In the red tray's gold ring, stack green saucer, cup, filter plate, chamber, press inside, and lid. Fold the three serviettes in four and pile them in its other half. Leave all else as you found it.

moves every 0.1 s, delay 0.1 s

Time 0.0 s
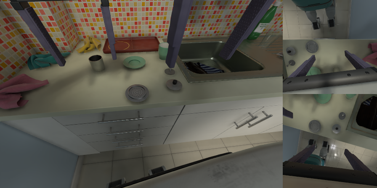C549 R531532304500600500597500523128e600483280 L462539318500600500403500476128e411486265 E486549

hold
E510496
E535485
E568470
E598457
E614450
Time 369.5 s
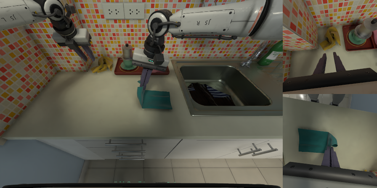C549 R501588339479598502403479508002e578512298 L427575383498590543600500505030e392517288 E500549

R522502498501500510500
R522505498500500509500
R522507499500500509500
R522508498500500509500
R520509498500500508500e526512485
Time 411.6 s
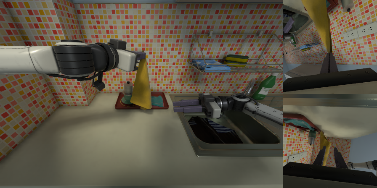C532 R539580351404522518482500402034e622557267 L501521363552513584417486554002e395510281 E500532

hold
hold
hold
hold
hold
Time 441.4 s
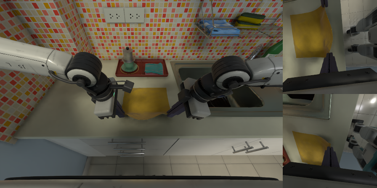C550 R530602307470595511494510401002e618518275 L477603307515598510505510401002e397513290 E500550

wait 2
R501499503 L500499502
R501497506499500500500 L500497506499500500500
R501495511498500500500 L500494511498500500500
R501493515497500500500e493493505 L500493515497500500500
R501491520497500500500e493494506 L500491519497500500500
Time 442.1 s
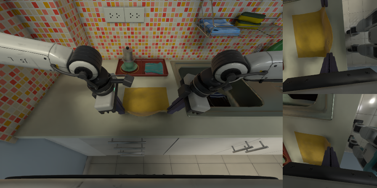C550 R530601310470595509494508400002e617518275 L478601310515598508505508400002e397513290 E500550

R502490523497500500500 L500489521497500500500
R502490523497500500500 L500489522496500500500
R502490523497500500500 L500490523496500500500
R501493523496500500500 L500493524497500500500
R501496524496500500500 L500496524497500500500
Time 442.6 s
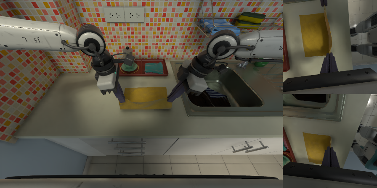C550 R531595323470595503495501400002e613516279 L478595323515599501505501400002e399513292 E500550

R501500525497500500500 L500500524496500500500
R501503525497501500500 L501504524496500500500
R501505524496501500500 L501506524496500500500
R501506524496500500500 L500506525497500500500e516506509
R501508524496500500500 L500508524496500500500
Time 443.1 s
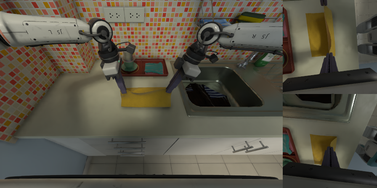C550 R532596336470595495494493400002e606519287 L478596336515599493505492400002e406518297 E500550

R501510523496500500500e479506516 L501509523496500500500
R501513521495500500500e479508515 L501513520496500500500
R501515518495500499500 L501516518495500500500
R501518516495500499500 L501519516495500500500
R500520515495501500500 L501520514495500500500
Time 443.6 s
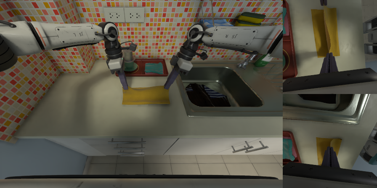C550 R532603348471594486494483402002e595524295 L478603347515597484504483402002e417524302 E500550

R500519512496501500500 L500519512496500500500
R500516510496500500500 L500516510496500500500
R500512507497500500500 L500511507
R501508504 L500507504499500500500
R501503502 L500503502
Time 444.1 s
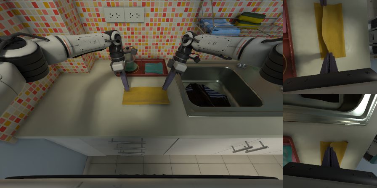C550 R533612353470593478494476403002e584533301 L479612353516596477504476403002e429534305 E500550

hold
hold
R500500500499500500500 L500500500499500500500
hold
hold
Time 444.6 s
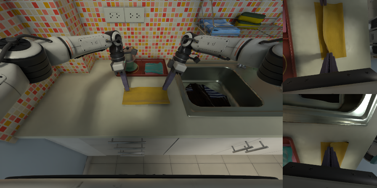C550 R533612354470593478494475403002e583534301 L479612353516596476504475403002e430535306 E500550

hold
R500500500500500500520 L500500500500500500520
hold
hold
hold
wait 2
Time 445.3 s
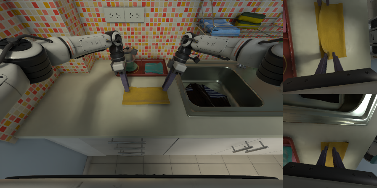C550 R533612354470593478494475403022e583534301 L479612353516596476504475403022e430535306 E500550

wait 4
R500495501 L500495501
R499489502501500500500 L499490502501500501500
R498483504502501499500 L498484504502499501500
R496480504502503499515 L496480506503497500500
R491480503503506498500 L493478508504495499500
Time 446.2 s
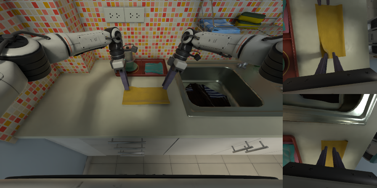C550 R532608355471593479493477403022e583532301 L478608354515596477505476403022e430532306 E500550

R488482502503510497500 L489480508505493500500
R485487499503513496500 L485484507505491500500
R482491498502515496500 L483489507506490500500
R480493497502515495500 L482491507506489500500
R480493498503516495500 L482491507506489500500
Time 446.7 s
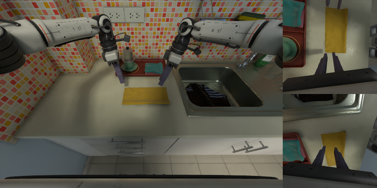C550 R525600355473596490473482405037e584523300 L472599358518598489519486403022e419525303 E500550

R480493497503516495500e490481499 L481491507506489500500
R481493497502516495500 L481491507506489500500
R481494497502516496500 L482491507505488500500
R481496496502516496500 L482492508505487500500
R481498496500516496500 L482493509504487499500
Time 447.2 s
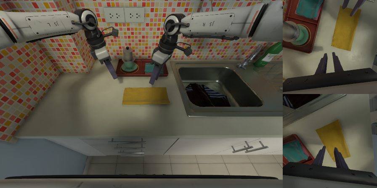C550 R514596354482598501444491418037e578514300 L462594362519598504540496409022e407520298 E500550

R480500496499516497500 L481495510503486499500e489493492
R480503497499516497500 L481497511503485499500
R480504496498516498500 L483496511502485498500
R480504496498517498500 L482497511502485498500
R480504496498517498500 L482497512502484498500
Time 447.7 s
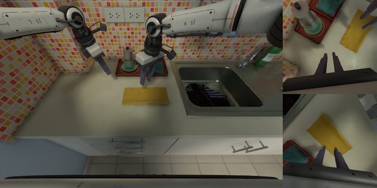C550 R503596351489599505421494439037e566511301 L451591368518597515564500423022e400517294 E500550

R480504495498516498500 L481497511502484499500
R480504495498516498500 L481497511503484499500
R480504495498516497500 L482497511503485498500
R480504495498516497500 L481497511502485498500
R480504496498517498500 L481497512502484499500
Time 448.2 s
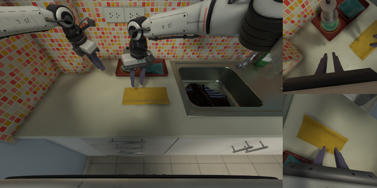C550 R492599349495600503406496467037e552512301 L441589374515596525584501446022e396517291 E500550

R480504496498516498500 L482497511502485499500
R482503496499514498500 L484497509502486499500
R485503496499512499500 L485498508502488499500
R490502497499509499500e489508499 L490498506501492499500
R494501499499505499500 L494499504501495499500
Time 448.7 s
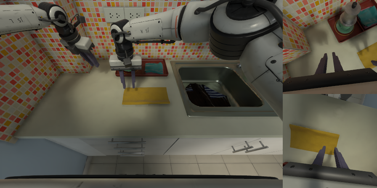C550 R482601347499600500400499496037e539516300 L432588380510594532596500471022e395516290 E500550

R496501500500502500500
L499500500
hold
R501499500500500500500
hold
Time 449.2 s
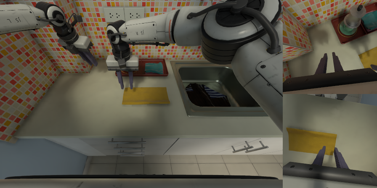C550 R480601346500600500400500501037e537517300 L430587381510594533597499475022e394516290 E500550

hold
hold
Re504507503
R500501500e507513505
Re506517506
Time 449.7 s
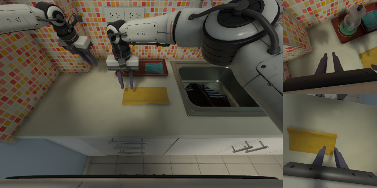C550 R480601346500600500400500500037e538518300 L430587381510594533597499475022e394516290 E500550

Re506517505
Re507517504
Re504519504
R500501500e502519503
R498506501e497513501 L500500500
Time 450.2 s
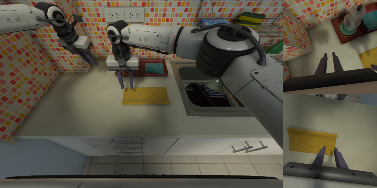C550 R480601346500600500400500500037e541528303 L430587381509594533597499475022e394516290 E500550

R495512501500501499500e491509498
R492520500500501498500
R491525500500501498500
R492522500
R494515500501501499500
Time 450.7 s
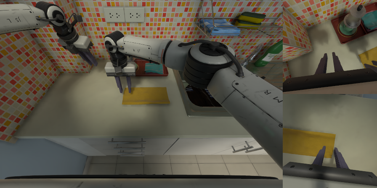C550 R477610346502600499400502502037e536535302 L430587381509594533597499475022e394516290 E500550

R497508500
hold
R500500501
hold
hold
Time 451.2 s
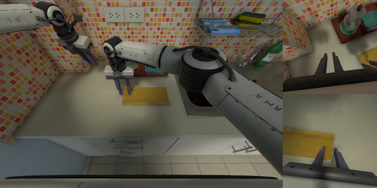C550 R476613347503600500400503503037e533538301 L430587381509594533597499475022e394516290 E500550

R499502500
R500504500
R500507499
R500508500500500499500
R500508500
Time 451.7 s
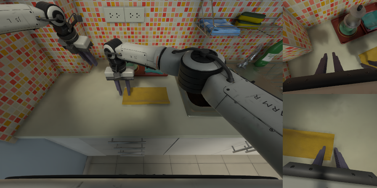C550 R475615347503600500400503503037e532539301 L430587381509594533597499475022e394516290 E500550

R500507500
R500505500
R500503500
R500502500
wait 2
R500502500500500500495
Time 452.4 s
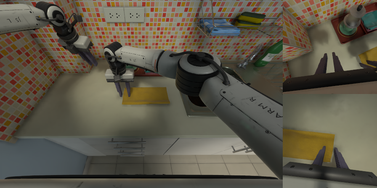C550 R475618347504600500400504503037e531540300 L430587381509594533597499475022e394516290 E500550

hold
hold
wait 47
R501502500500500500494
R502502500
R503502500499500499493
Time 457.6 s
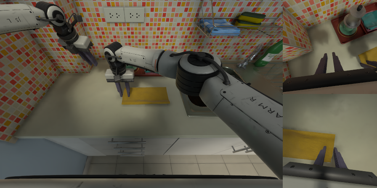C550 R475618347503600500400503503032e532540300 L430587381509594533597499475022e394516290 E500550

R505502500499500498504
R504502500500500499504
R505502500500500499504
R506502500500500498500
R506502500500500497500
